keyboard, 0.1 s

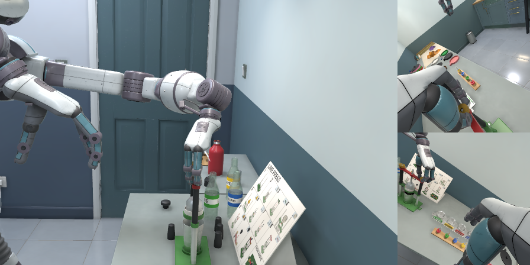R -271 257 761, 0 100 0, 100 0 6, 119, tips 21 -14 152, 30 130 154, 6 130 155. L 7 410 1084, 1 100 -1, 23 1 97, 19, tips 22 -38 153, 30 -76 154, 6 -79 155. Base. Camera 702, 1 25 97, 100 -4 0

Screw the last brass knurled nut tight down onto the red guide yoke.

L> e4 x14 thumb 0 1 1
